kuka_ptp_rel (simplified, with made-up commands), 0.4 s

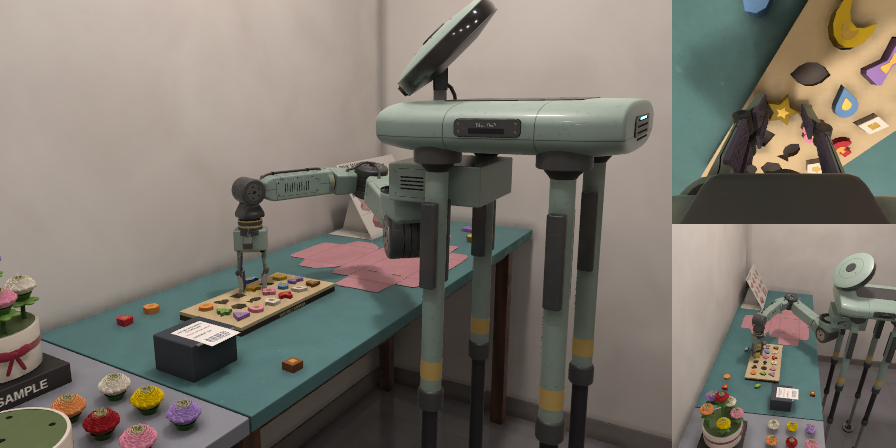R joints 51 101 -84 117 102 -90 122, 650 66 841, 0 0 -100, -82 -57 0, 44. Torso joints 589. Base. Camera -382 1212 1331, 54 -81 -22, -83 -55 -2

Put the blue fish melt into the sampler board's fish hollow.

PTP_REL {A1 -0.02, A2 0.57, A3 1.23, A4 -0.53, A5 1.06, A6 -0.91, A7 -0.50}
